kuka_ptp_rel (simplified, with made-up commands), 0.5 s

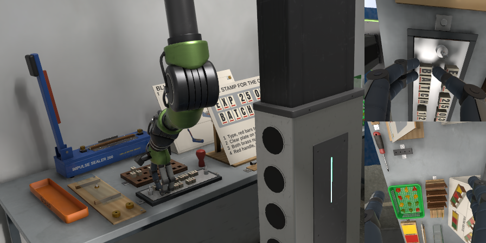R joints 42 64 22 -28 -115 -47, 528 -683 362, 0 0 -100, 100 0 0, 126, tips 0 -75 146, 12 74 147, -12 74 147. L joints -20 -21 89 -24 -31 -145, 341 151 28, 0 0 -100, 100 -2 0, 20, tips 0 20 146, 12 -17 147, -12 -18 146. Torso joints 841. Base. Camera -760 778 605, 80 -53 -28, -57 -82 -9

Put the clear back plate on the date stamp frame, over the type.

R: PTP_REL {A1 0.00, A2 0.03, A3 -0.06, A4 0.01, A5 0.03, A6 0.01}
L: PTP_REL {A1 1.09, A2 -0.43, A3 6.15, A4 -2.46, A5 -7.87, A6 5.69}
L: GRIP(21.6)
L: SET_index({index_x 0.0, index_y -1.9, index_z 0.1})
